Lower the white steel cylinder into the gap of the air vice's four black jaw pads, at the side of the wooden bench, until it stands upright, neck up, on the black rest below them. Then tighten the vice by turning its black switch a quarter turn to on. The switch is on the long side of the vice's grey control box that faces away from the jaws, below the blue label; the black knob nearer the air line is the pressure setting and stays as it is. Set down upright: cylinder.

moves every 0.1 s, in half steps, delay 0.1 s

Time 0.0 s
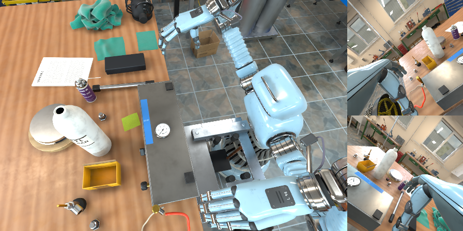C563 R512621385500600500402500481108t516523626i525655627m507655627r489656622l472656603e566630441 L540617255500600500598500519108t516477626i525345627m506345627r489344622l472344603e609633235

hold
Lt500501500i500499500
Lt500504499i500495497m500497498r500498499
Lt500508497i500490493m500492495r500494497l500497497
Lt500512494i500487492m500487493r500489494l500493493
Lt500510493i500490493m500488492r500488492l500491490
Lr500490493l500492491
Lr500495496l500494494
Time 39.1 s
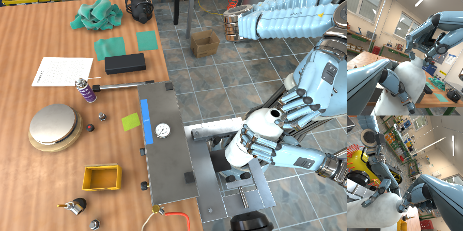C563 R576601304462592509474499404002t517569627i516608627m507567577r491564558l478563550e560595387 L576625304488543589599509509096t514464628i523351626m504352628r488352622l473359606e685595234

hold
R497506503t498509498i503486497m500500498
Rt501500500i500499500m500499500
Rt500498499i500502500m500499500
Rt500496500i500504500m500500499
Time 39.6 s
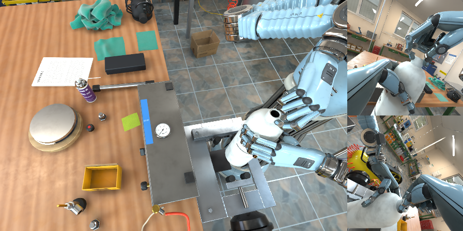C563 R576602304462592510474499404003t518568627i516608628m506567577r491564558l478563550e560595387 L576625304488543589599509509096t514464628i523351626m504352628r488352622l473359606e685596234

Rt498491500i500512500m500501500r500500502l500500502
Rt497490501i500513500m501501502r500496505l501497505
R501502502t497490501i500509500m501501503r500499508l501498508
Rt498495500i500502499r500500505l501499504
Rt498500500i500498500r500500504l501500502
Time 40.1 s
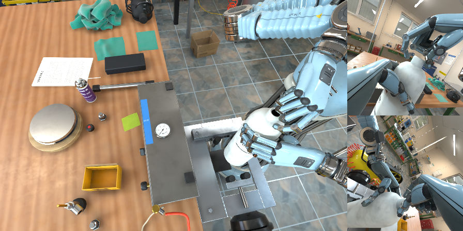C563 R575602305463592510474500404020t518558628i516622628m506566579r491562562l479561555e560595387 L576624305487543589599510509096t513464628i523351626m505352627r488352622l473359606e684596234

Rm501502501r500500503l501500502
R501498504
R499498506r500500503
R497498505m500502501r500500503l501500502
R494498507t498500500l501500502
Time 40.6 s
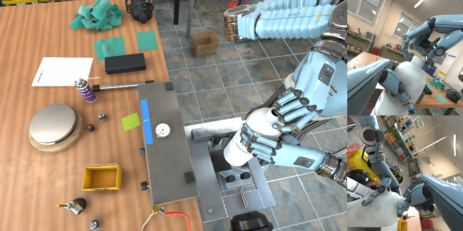C563 R575602305463592511474500404018t518558628i516620628m507567581r491562568l479561559e560595388 L576624305487543589599511509096t513464628i523351626m505352627r488352622l473359606e684596234

Rr499501502l500500502
R499498504r499501502l500500502
hold
Rl501500501
Rt498499499
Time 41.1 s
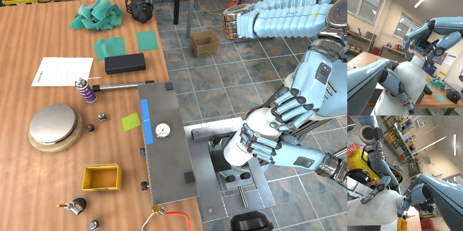C563 R573602305463592511474501404019t517559628i516620628m506568581r490563572l479561563e560595389 L576624305487543590599510509096t513464628i523351626m505352627r488352622l473359606e684596234

hold
R503500503
R505500505
Rt497499500
Rt497498500
hold
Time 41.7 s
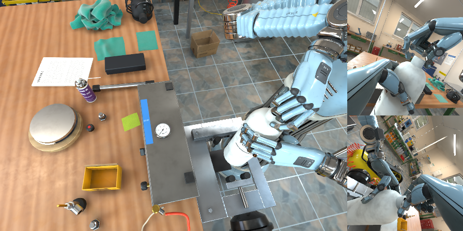C563 R574602306463592511474500404019t516559627i516620628m506569581r490563572l479561563e560596389 L576624305487543590599510509096t513464628i523351626m505352627r488352622l473359606e684596234

hold
R506498501t499504499i500495500
Rt500505500
R506498501t500499500i500495500
Rt500498500i500495500
Ri500495500
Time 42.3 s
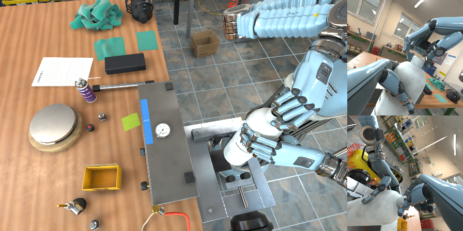C563 R574602306463592511474500404015t517560627i516615628m506569581r490563572l479561563e560595389 L576624305487543590599510509096t513464628i523351626m505352628r488352622l473359606e684596234

Ri500495500
Rt499503500i501496499
R503496503t500509499i502490498m501499496r500500496l501500497
Rt500514499i503485497l501500496
R503496503i502485497
R501494502t499514498i502483496m500499496r500500496l501500496
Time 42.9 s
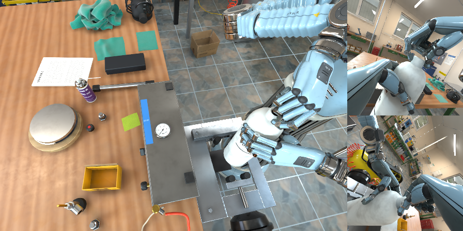C563 R574602306463592511474500404011t518562627i517610627m507569580r490563569l479561560e560595389 L576624305487543589599511509096t513464628i523351626m505352628r488352622l473359606e684596234

Rt498514497i502480495r500500496
Rt498516497i503477494r500500496l501500497
R503496503t499518497i504474493m501499496r500500496l500500497
Rt499521496i505472492m501499496l500500497
Rr499500496l500500497
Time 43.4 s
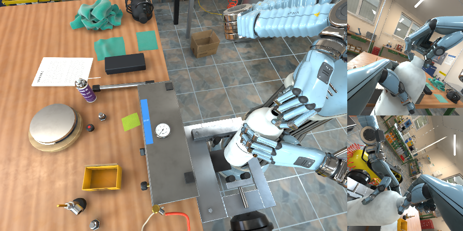C563 R574602305463592510474500404008t518565627i516610627m506568578r491562564l479561556e560595388 L576624305487543589599510509096t513464628i523351626m505352628r488352622l473359606e685596234

Rt499520496m501499496l500501497 L502490500
R501502502r499501497 L502494500
R503508503500496502500 L504500501499496504500
R503514503502494500500 L504506499499494504500
R505518503502492500500m501499496r500502499l501500499 L506512501499492504500
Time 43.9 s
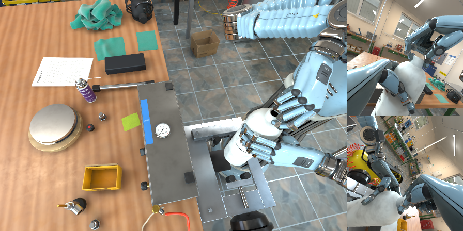C563 R574603305462592510475500403006t518566627i517610627m507567578r490563559l478562552e560596389 L576625305486542590599510511096t513464628i523351626m505352628r488352622l473359606e687600236

R503526503502490500500 L506520501500490502500
R503532503502488500500 L506526501500488502500
R505538503502486500500 L506532501499488504500
R506544501501484502500 L506538501501486504500
R504550501503482503500 L507544504501484502500
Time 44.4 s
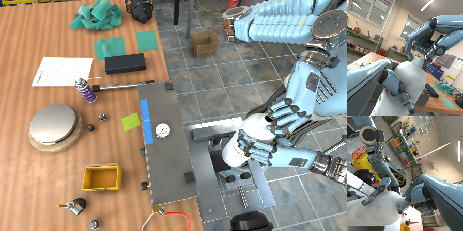C563 R575612305461592508484502401005t518566627i517609627m507567577r491564558l479562551e562602395 L576634305477541588597511521096t514464628i523351626m505352628r488352622l473359606e695617250

R505554503504482501500 L509548504501482502500
R505556505502484500500 L509552506501484502500
R505558505502486500500 L507554506499488504500
R503562505502490500500 L505558505500492502500
R500566506500496500500 L503562505
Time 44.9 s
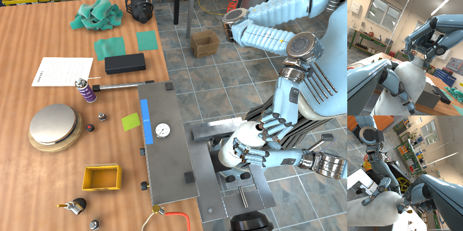C563 R576628305459591504499504400005t519567627i517609627m507567577r491564558l479562551e566611405 L576651306463539584593511535096t514464628i523351626m505352628r488352622l473359606e700627264

R502568509 L502564507
R502570509 L502564507
R502570509500496500500 L502564507498498501500
R501568511500494500500 L502562507
R501564511500494502500 L502558509497496503500
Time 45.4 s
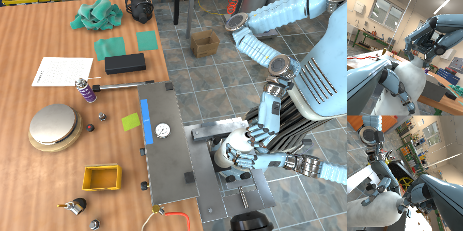C563 R575649307459591503501504400005t519567627i517609627m507567577r491564558l479562551e575621414 L576671308461538584592511538096t514464628i523351626m505352628r488352622l473359606e691629259

R500562508500494502500 L502556507495494503500
R500558506500496500500 L503552505498496501500
R500552506 L503546503498498501500
R501546502500498500500 L502540500
R501540502 L502534500
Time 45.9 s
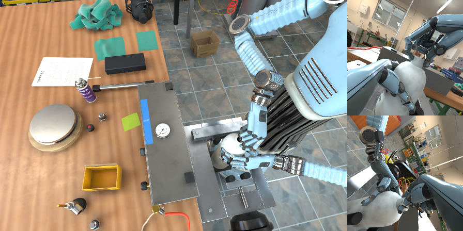C563 R575667309459591502505504400005t519567627i517609627m507567577r491564558l479562551e582627420 L576690310458538582591511541096t514464628i523351626m505352628r488352622l473359606e683635262

R501532502 L502526500
R502526500 L502520499
R502522500 L502516499
R504518501 L504512499
R504514501 L504508499
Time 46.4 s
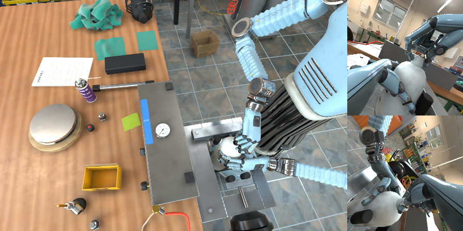C563 R575677309459591501506504400005t519567627i517609627m507567577r491564558l479562551e586630421 L575700310458539582590511541096t514464628i523351626m505352628r488352622l473359606e677639264

R502514500 L502508499
R502514500 L502508499
R502514499 L503508497
R502510499 L503504497
R502512500 L504506499
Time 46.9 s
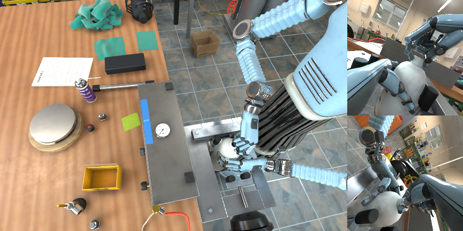C563 R575682309459591501506504400005t519567627i517609627m507567577r491564558l479562551e588632420 L575704309458538582590511541096t514464628i523351626m505352628r488352622l473359606e674641265

R500514502 L502506500
R499512504
hold
hold
R501502502t498514497i503481495m500499497 L502502500t499485502i500518504m501511501r500504501
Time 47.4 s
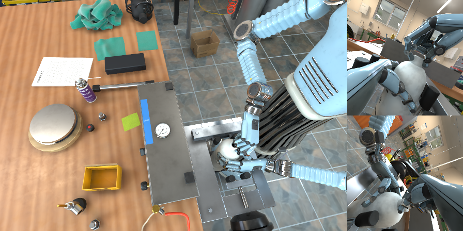C563 R576683308458591500506503400003t519567627i517607627m507567577r491564558l479562551e588632420 L576705309457539582590512541096t516464628i524351626m505352627r489352622l473359606e674641265

R506494501500502500500t499504499i501493499m500500499 L500496498500500500500t500496501i500506501m500504500r500501500
R506492500t500499500i500501500m500500499 L500494498t500501501i500499500m500499500r500499500l500499500
R502488500t500496500i499504500m501500500 L502492499t501502499i500496500m500496500r500496500l500497500
R500466502t500495500i500506500m500499500 L503474497t501505499i500494500m500494500r500496500l500494500
R499440506t498483501i499519500m500500502r500501504l501499505 L503458497t501515496i501487497m501486495r500488497l500485495
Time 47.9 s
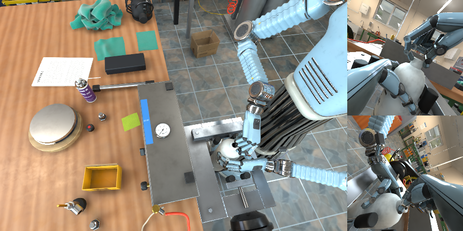C563 R576680308458591500505503400007t519565627i517610627m507567578r491564558l479562551e589633420 L575703309457538582590512541102t515467628i524348626m505350628r488350622l473357606e674640265

R489424520t498487501i500518500m500501502r500499505l500499504 L501446494t501519495i501491498m501490497r500489497l500487495
R477420535t498491500i500512500m500501502r500499510l501499508e457444533 L503438495t501518494i501495498m501494497
R468424552i500503500l501500504e459432548 L506422493t500507497l500497498
R464428561t498499500m500502501r500501505l501501504e470428561 L503404486500502500500t500499500i500501501l499497498
R461434566502500500500t498499500i499499500r500500503l501500502 L498398485500502500500
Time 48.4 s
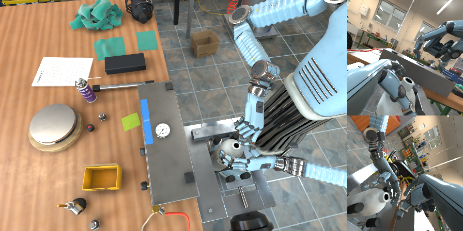C563 R571660317458591500505503400027t518553628i517627627m506567580r491563568l479561559e580621427 L576684307458539582590512541108t517487622i525339624m506339624r488338619l472342600e685634261

R456444569501502502500r500500503l500500502 L488402483498504500500
R448466576500504506500 L458416477493510494500l500499499
R443488581502506509500l501500502 L431428472488514491500
R438498582501508511500 L417438471486518490500
R439500580501508511500 L411446469484518488500
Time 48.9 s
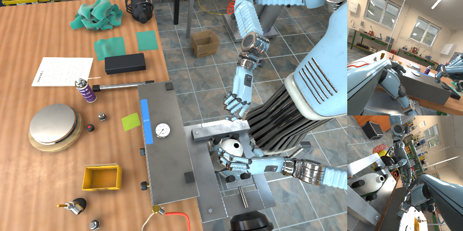C563 R557649338453588502502504400029t517552628i516626627m506568581r491563571l479561562e581602446 L565661301468546583594509532108t517483624i525339625m506339624r488338619l472341600e689631261

R441502580501508511500 L409450467484518488500
R441502580501508513500 L411450469483516487500
R441502580501508513500 L412458480479512484500
R441502580501506511500 L417468494478506482500
R441502580501506511500 L430486509476496480500
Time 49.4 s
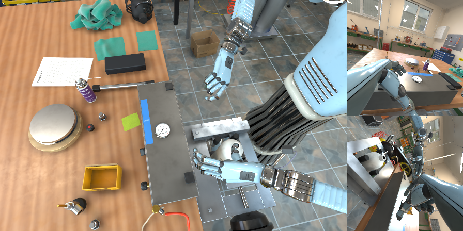C563 R540650360444583506494504400029t517552628i516626627m506568581r491563571l480561562e591589461 L541649294489563577599498516108t517483624i525339625m506339624r488338619l472341599e660629247

R441500578499508512500 L441500522475488477500
R450500570500508510500 L448506528472486479500
R459500558502506509500 L450506529472488479500
R476500531 L448508528474488479500
R494500509 L448508528474488479500
